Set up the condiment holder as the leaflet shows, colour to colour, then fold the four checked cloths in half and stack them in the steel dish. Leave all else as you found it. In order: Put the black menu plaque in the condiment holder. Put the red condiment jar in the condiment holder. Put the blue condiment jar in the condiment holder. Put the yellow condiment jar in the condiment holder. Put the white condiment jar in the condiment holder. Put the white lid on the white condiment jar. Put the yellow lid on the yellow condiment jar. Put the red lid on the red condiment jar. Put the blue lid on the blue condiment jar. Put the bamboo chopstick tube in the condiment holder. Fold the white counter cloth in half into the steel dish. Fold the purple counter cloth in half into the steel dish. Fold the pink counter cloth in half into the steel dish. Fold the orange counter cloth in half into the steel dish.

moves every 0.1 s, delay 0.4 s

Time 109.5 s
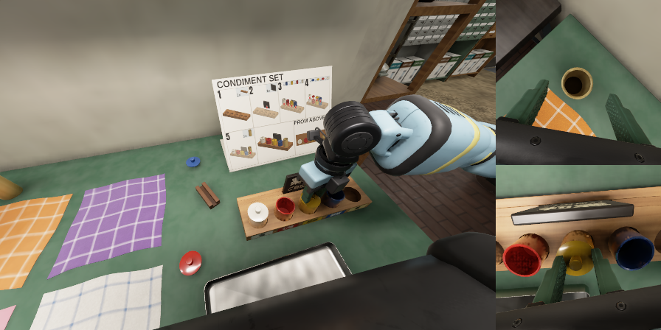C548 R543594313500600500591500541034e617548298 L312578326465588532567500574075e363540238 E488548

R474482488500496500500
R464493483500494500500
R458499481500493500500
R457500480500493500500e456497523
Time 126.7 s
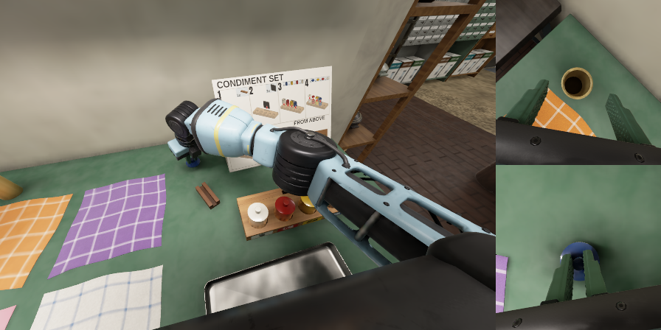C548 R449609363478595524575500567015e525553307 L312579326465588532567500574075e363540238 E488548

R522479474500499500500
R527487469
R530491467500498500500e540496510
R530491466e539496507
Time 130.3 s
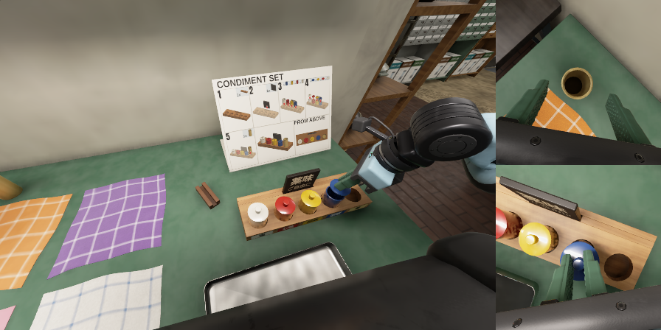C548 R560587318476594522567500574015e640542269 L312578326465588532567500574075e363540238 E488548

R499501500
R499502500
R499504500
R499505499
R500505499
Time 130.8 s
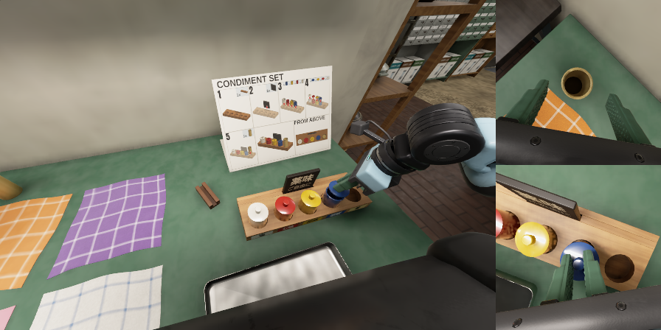C548 R560589318476594522567500574015e640543269 L312578326465588532567500574075e363540238 E488548

R500505500
R500504500
R500503500
hold
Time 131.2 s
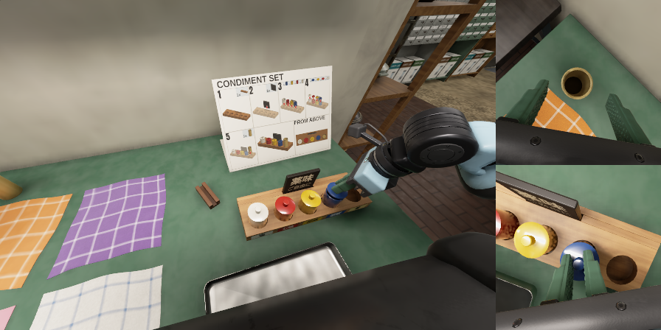C548 R560591318476595522567500574015e640543269 L312578326465588532567500574075e363540238 E488548

hold
hold
R500502500
R500503500
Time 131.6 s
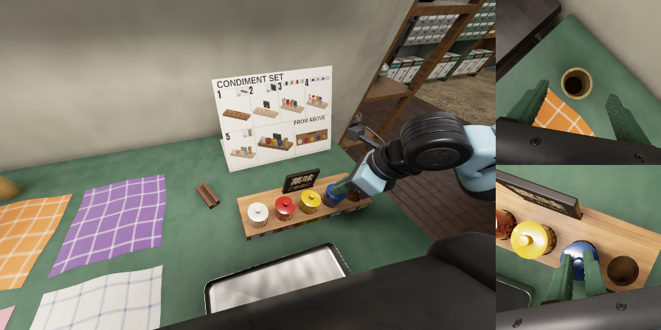C548 R560593318476595522567500574015e640544269 L312578326465588532567500574075e363540238 E488548

R500503500
hold
R500500500
hold
hold
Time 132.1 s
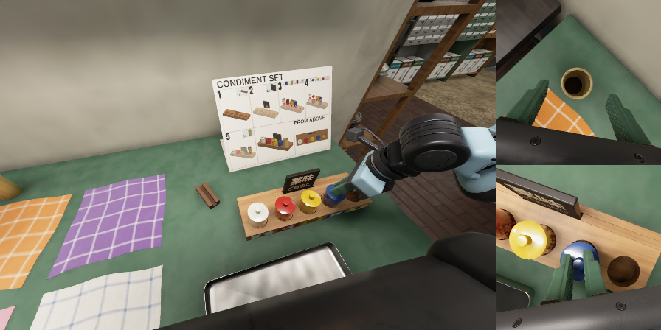C548 R560593318476595522567500574015e640544269 L312578326465588532567500574075e363540238 E488548

hold
R500501500
hold
hold
R500501500500500500519
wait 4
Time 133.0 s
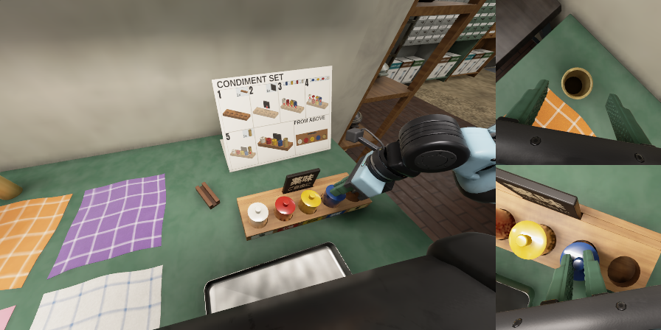C548 R560594318476594522567500574016e640544269 L312578326465588532567500574075e363540238 E488548

hold
R501492500 L499502501
R502482501 L498505502
R505472501 L498508502
R508469501499501499503 L497510503
R511476500497506498500 L497510503
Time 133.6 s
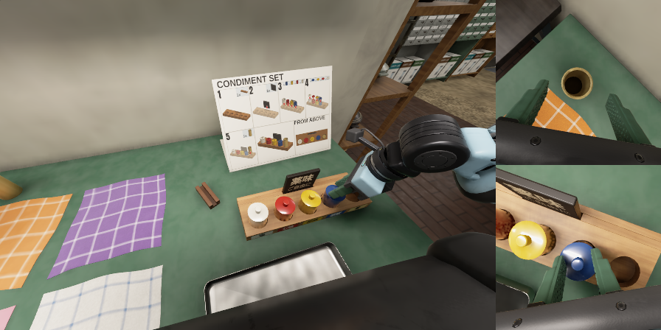C548 R560594318476594522567500574033e640544269 L312578326465588532567500574075e363540238 E488548

R513486500495511496503 L497510504
R515493500493513496500 L497510503
R517496499493514496503e500495502 L496511503
R518497499493514495500 L497511502
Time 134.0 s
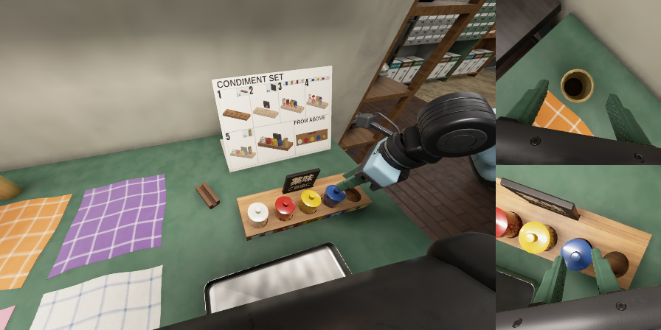C548 R562583318476595522567500574036e641542268 L311581326465588532567500574075e363541240 E488548

R519497499493513495503 L498511503
R519498499493513495500 L498511503
R520497499493514496503 L498511502
R519497498493514496500 L497511501
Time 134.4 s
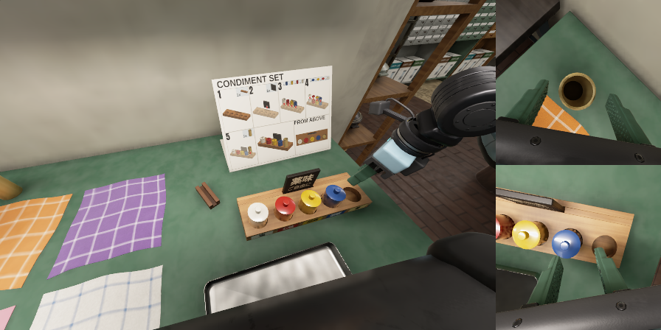C548 R567579318483597517578502563042e640540269 L310585328465588532567500574075e364542242 E488548

R518497498494513495500 L498510502
R515498499495510496500 L499509502
R510498499496507497500 L499507501
R506499499498504499500
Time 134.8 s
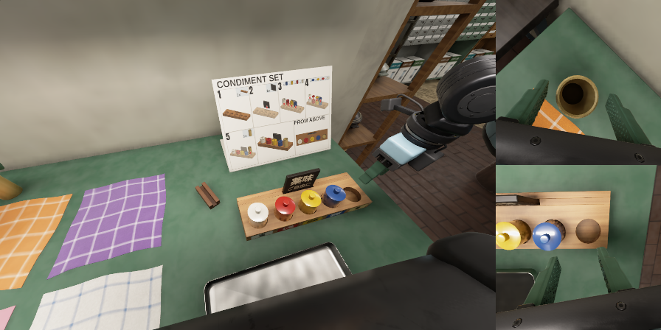C548 R576578317494599508590502543048e640540268 L309591329465588532567500574075e365544244 E488548

hold
hold
hold
hold
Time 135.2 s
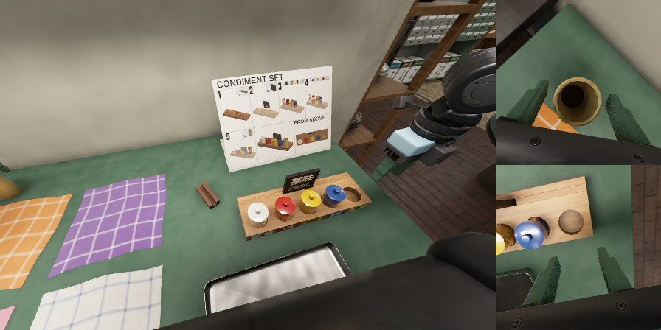C548 R583577316500600500596500528048e640539268 L308595330465588532567500574075e366546245 E488548

hold
L500500500500500500496
hold
L500500500500500500496
hold
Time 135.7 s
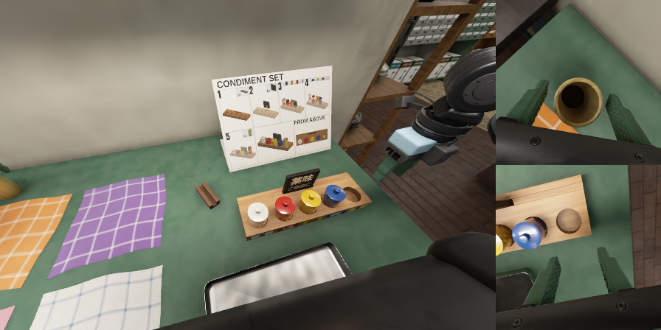C548 R583576316500600500596500527048e641539268 L308595329465588532567500574075e366546245 E488548

L500500500500500500496
hold
L500500500500500500496
hold
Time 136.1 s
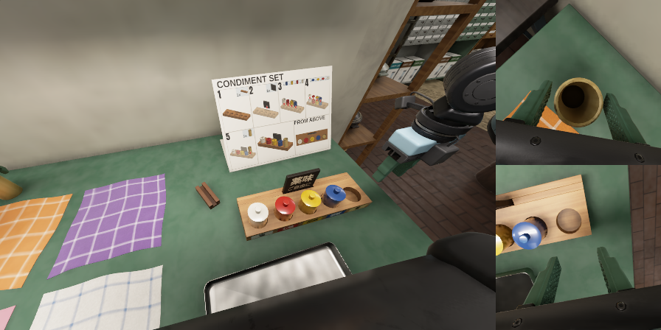C548 R583576316500600500596500527048e640539268 L308595329465588532567500574067e366546245 E488548

L500500500500500500496
hold
L500500500500500500496
hold
